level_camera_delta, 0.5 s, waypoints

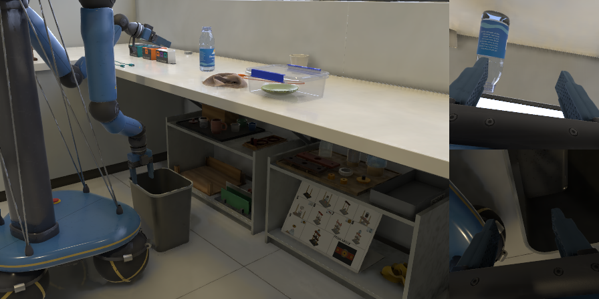R -351 743 1745, 6 100 5, 78 -8 62, 70. L -285 208 2085, 75 44 49, -54 0 84, 90. Base. Camera 1091, 0 33 94, 100 0 0

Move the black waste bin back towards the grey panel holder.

R482543524 L500500500 B500500500
